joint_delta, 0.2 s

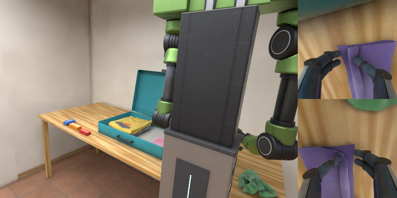R joints -37 -9 92 -29 -54 -130, 389 -35 35, -3 0 -100, -100 2 3, 30, tips 0 -24 146, 12 23 146, -12 23 146. L joints -2 -17 98 14 -44 158, 398 193 35, -3 1 -100, 95 -30 -3, 29, tips 0 24 146, 12 -23 147, -12 -23 147. Torso joints 760. Base. Camera -706 -159 636, 80 55 -23, 57 -82 6

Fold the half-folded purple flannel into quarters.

R491492506496497510507t500497500i500504500m500503500 L501490507501503498506t500503500i500496500m500496500 B500500500
